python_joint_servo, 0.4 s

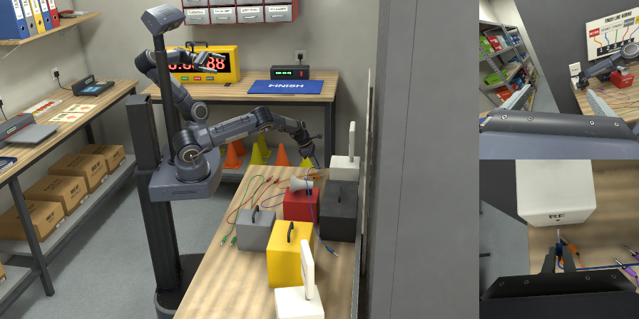R joints -17 84 24 53 103 -56 81, 642 78 856, 40 -11 -91, -25 -97 0, 13. L joints 34 -43 -38 115 46 85 61, 190 386 1317, 93 -31 -20, -36 -87 -34, 110. Torso joints 585. Base. Camera 344 -2006 1957, -3 89 -45, 100 0 -8
right.servo_j([-0.302, 1.474, 0.415, 0.925, 1.803, -0.979, 1.414])
right.gripper.move(0.013)
left.servo_j([0.597, -0.743, -0.672, 2.014, 0.809, 1.490, 1.069])
left.gripper.move(0.110)
torso.move(0.585)
base.move(0.000, 0.000, 0.000)

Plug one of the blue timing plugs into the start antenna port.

right.servo_j([-0.293, 1.487, 0.430, 0.877, 1.821, -0.991, 1.363])
right.gripper.move(0.000)
